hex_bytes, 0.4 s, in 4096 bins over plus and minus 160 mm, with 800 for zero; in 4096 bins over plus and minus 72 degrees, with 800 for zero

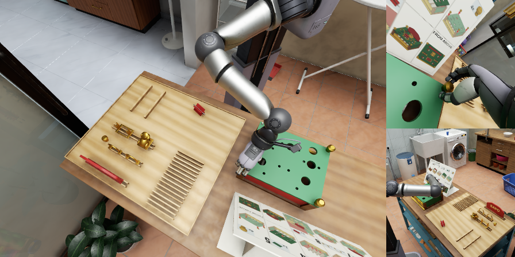R 163 634 198, 3 100 2, -71 4 -71, 27, tips 12 20 105, 20 59 105, 5 61 106, -8 34 55. Base. Camera 748, -2 88 48, 100 3 0

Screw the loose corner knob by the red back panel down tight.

8007F77EE7FA7FF409A888008008008008008008007F47FB800800800800800800
